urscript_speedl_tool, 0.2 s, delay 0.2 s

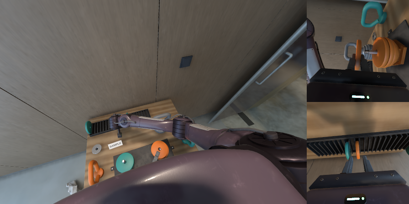R -242 696 359, -16 85 51, -95 0 -30, 30. L 26 677 121, 42 4 90, -4 100 -2, 14. Base. Camera 822, 0 80 60, 100 0 0

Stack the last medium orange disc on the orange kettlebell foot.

speedl(in_tool([0.000, 0.000, 0.000, 0.00, 0.00, 0.00]), a=5) # right
rq_move(186) # right
speedl(in_tool([0.001, 0.001, 0.003, 0.00, 0.00, 0.00]), a=5) # left
rq_move(255) # left
set_base([0.000, 0.000, 0.00])
